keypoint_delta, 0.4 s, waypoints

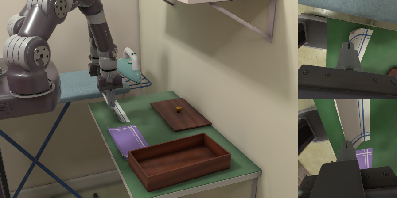R -173 592 1363, -1 100 0, 95 1 31, 2. L -233 592 1538, 0 100 1, 95 0 32, 2. Base. Camera 672, -1 39 92, 100 3 0

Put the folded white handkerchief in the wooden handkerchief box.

R489418488498500517509499504 L541413497515499500504501513 B500500500
